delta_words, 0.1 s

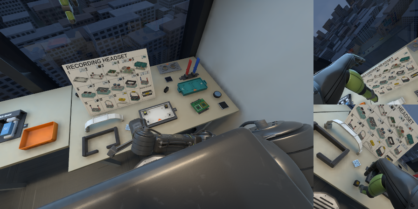R -94 552 176, 1 100 0, -40 0 92, 18, tips 15 24 124, 15 70 126, 6 44 74, -10 40 66, -22 39 60. L -230 123 381, 0 100 0, 34 0 -94, 96, tips 15 12 123, 21 -106 124, 4 -106 125, -13 -107 122, -28 -104 102. Base. Head -20 58. Camera 623, 0 85 53, 100 0 0

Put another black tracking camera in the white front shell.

R down 4 tipaway 0t500500500i500500500m500500500r500500500l500500500 L right 0 tipaway 0 B500500500
